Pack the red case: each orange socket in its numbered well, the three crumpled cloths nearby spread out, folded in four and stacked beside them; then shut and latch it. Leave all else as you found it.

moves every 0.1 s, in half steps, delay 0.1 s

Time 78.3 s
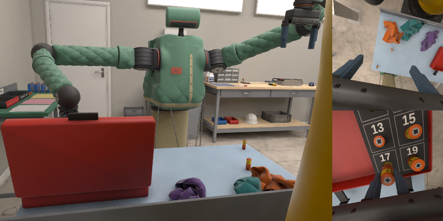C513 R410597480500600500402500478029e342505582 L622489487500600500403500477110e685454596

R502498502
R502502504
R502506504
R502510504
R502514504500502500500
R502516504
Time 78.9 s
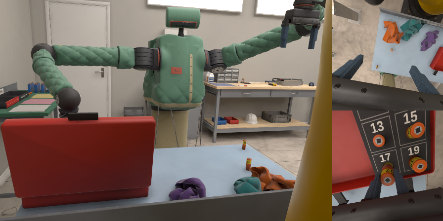C513 R410601481500600500402500479029e342506581 L622489487500600500403500477110e685454596

R502516504
R502516504
R502516502
R502512502
R502506502
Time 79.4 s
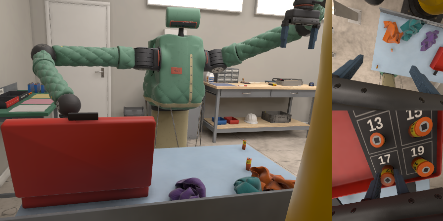C513 R410607481500600500402500479029e343507580 L622489487500600500403500477110e685454596

R502502502
hold
hold
R502496504500500500519
hold
hold
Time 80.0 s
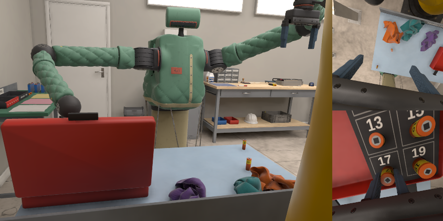C513 R410607481500600500402500479048e343507580 L622489487500600500403500477110e685454596

hold
R500496502
hold
hold
hold
R502488502
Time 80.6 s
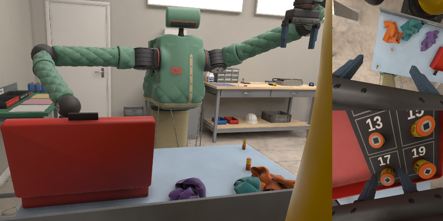C513 R410607481500600500402500479048e343507580 L622489487500600500403500477110e685454596

R504476502
R506460505
R512448505500498500500
R530448507
R551456509500498500500e515482471
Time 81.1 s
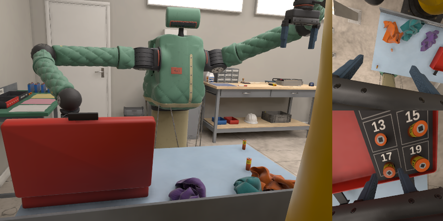C513 R414596482500600500402500478048e342506581 L622489487500600500403500477110e685454596

R573474512500498500500e526480450
R591486514500498500500
R601494519500498500500
R605496519500496500500
R603496519e549484424
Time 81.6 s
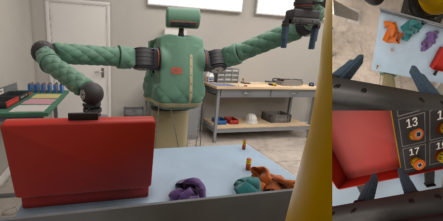C513 R437594485500600500403500476048e349502569 L622489487500600500403500477110e685454596

R603496519500496500500e551482424
R603494519e557486423
R603496519500498498500e561490423
R605496517500498498500e565490421
R601498517500496500500e569490422
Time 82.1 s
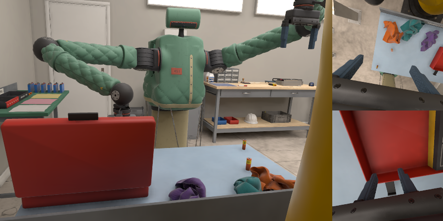C513 R465594489500600500403500474048e362498551 L622489487500600500403500477110e685454596

R603498519e571492424
R603498519500498500500e575496426
R605496519500496498500e579496429
R603496517e582496431
R605496519500498500500e590498430
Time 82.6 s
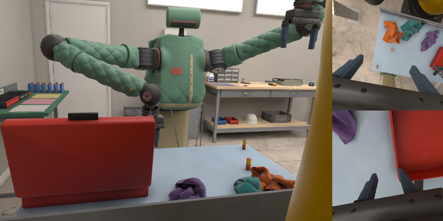C513 R493594494500600500404500471048e380496534 L622489487500600500403500477110e685454596

R605496519500498500500e592500434
R601498519500496500500e592502440
R603496517e595504442
R601496517500498498500e595506448
R603496519500496498500e601506451
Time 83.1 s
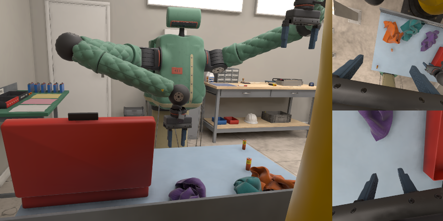C513 R521594498500600500405500469048e404494518 L623489487500600500403500477110e685454596

R601498519e602508455
R601498517498498500500e604508459
R603498519498496500500e604514463
R601496517e601512469
R601496519500498498500e605516473
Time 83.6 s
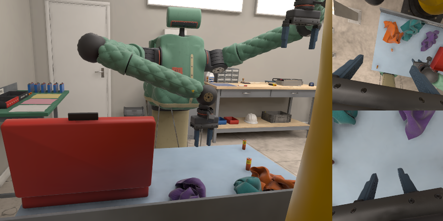C513 R550594502499600500406499466048e431495508 L623489487500600500403500477110e685454596

R599496517500498498500e604520477
R597498517500496498500e600514483
R601498519
R599498517500498500500
R597498517498496500500
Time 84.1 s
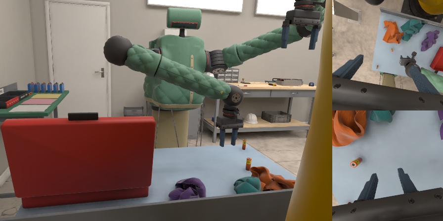C513 R580594507499600500407500463048e458497504 L623489487500600500403500477110e685454596

R589512516e599526497
R577524515e588530502
R559536511e572538502
R541542510e556546505
R530528505e540532503
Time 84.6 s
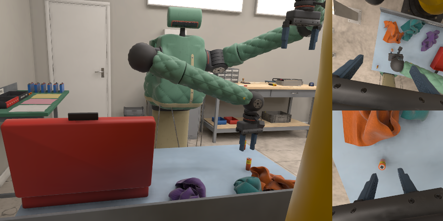C513 R598603510499600500407499462048e478503504 L623490487500600500403500477110e685453596

R516526505e528536502
R506506501e516520501
Re510516501
hold
hold
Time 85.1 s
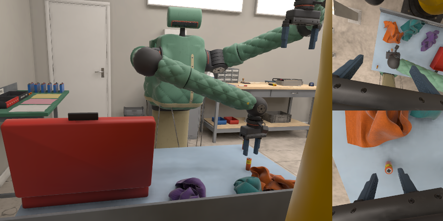C513 R600606510500600500407500462048e481506505 L623489487500600500403500477110e685453596

hold
hold
R496496500
R494498499
R494498501
hold
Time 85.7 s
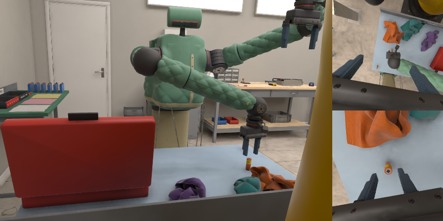C513 R599606510500600500407500462048e481506504 L623489487500600500403500477110e685453596

hold
R498502502
R498508500
R498518500
R496526502
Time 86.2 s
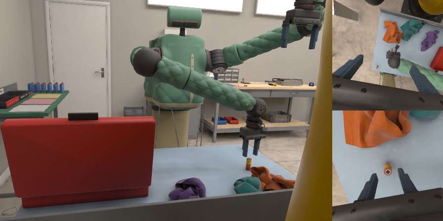C513 R599608509500600500407500462048e481508504 L623489487500600500403500477110e685453596

R496530502e512528501
R498530500e514526503 Le493508485
R498522500502500498500e512526501
R498510500e510518503 Le495500486
Re506524503
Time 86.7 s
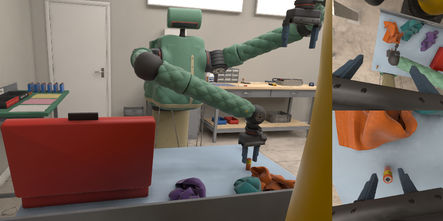C513 R599616509500600501407500462048e482512505 L623490487500600500403500477110e685454596

Le495500486
hold
hold
R500492500
hold
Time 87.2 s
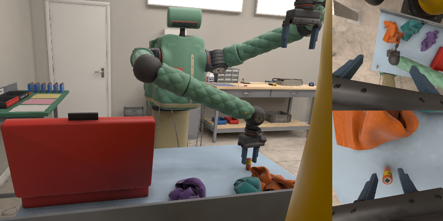C513 R599616509500600501407501462048e481513505 L623489487500600500403500477110e685453596

R498498504
hold
hold
hold
R500496502500500500460
R500496502500500500460
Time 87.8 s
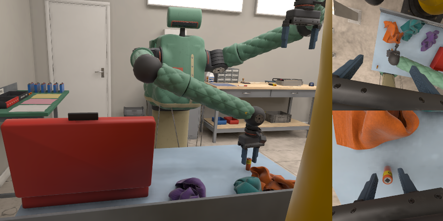C513 R599616510500600501407501462046e481513505 L623489487500600500403500477110e685453596

R498498502498500500460
R498498502498500500476
Re512506501
Le493510483
hold
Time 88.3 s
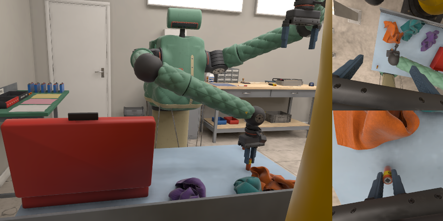C513 R599616509500600500407500462020e482511505 L623489487500600500403500477110e685454596

R498498502
hold
hold
hold
R496486502
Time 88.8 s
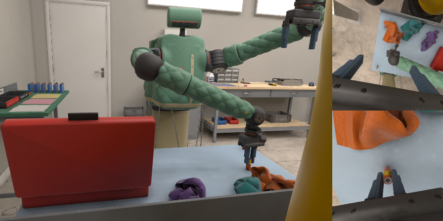C513 R599616510500600500407500462020e482511505 L623489487500600500403500477110e685453596

R496468502
R494444499
R488426499
R478418494
R465426491
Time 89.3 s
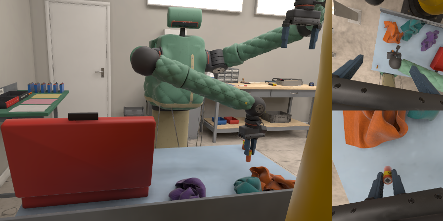C513 R597601509500600500407500462020e477503504 L623489487500600500403500477110e685453596

R443442481502502500500e452474498
R422460473e436482498
R406472468500504500500e418486501
R400480467500506500500e417496503
R395480465e411498506
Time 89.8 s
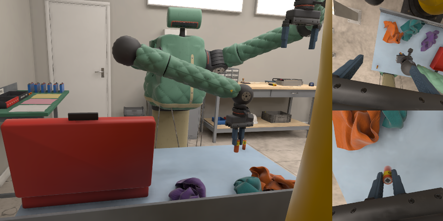C513 R576591501501600500406501465020e455496504 L623490487500600500403500477110e685454596

R395484465500504502500e409496510
R397490467500504502500e417504513
R397492465e414504517
R397496465500502500500e418506519
R395498465500504500500e420510521
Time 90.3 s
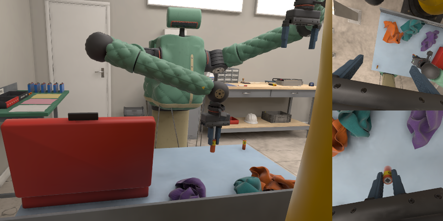C513 R548589491500600500406500467020e429494509 L623489487500600500403500477110e685454596

R395496465e418508525
R395498467500502500500e427510526
R395498465e425508530
R397498465500502500500e431510530
R395496463500504502500e431512532
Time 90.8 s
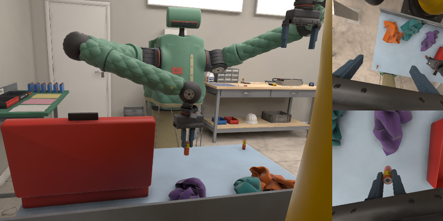C513 R517589480501600500405501470020e405494518 L623489487500600500403500477110e685454596

R395496465e437510533
R395498465500502500500e439510535
R397498465500502500500e443510535
R399496465e451510532
R397496465500504502500e453512532
